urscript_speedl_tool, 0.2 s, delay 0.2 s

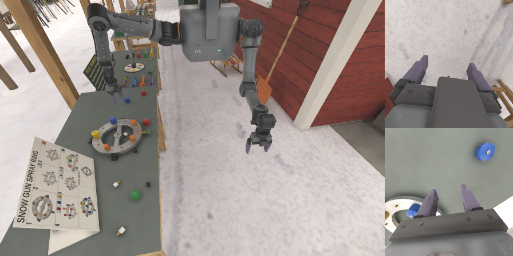R -551 722 1079, 1 100 0, 52 0 86, 54. L 332 784 643, 0 100 0, -100 0 -8, 94. Base. Camera 832, -2 69 73, 100 3 0

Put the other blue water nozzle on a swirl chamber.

speedl(in_tool([0.015, 0.220, 0.047, -0.01, 0.00, -1.98]), a=5) # right
rq_move(108) # right
speedl(in_tool([0.000, 0.000, 0.000, 0.00, 0.00, 0.00]), a=5) # left
rq_move(0) # left
set_base([0.000, 0.000, 0.00])
